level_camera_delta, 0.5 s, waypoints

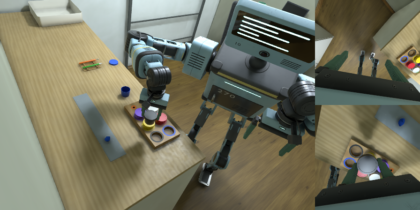R 77 655 599, -1 100 0, -98 0 20, 56. L 441 510 395, 0 100 0, -89 0 46, 110. Base. Camera 791, 11 70 71, 99 -16 0

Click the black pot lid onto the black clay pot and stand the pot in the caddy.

R499500500500500500488 L499500501500500500500 B502511505
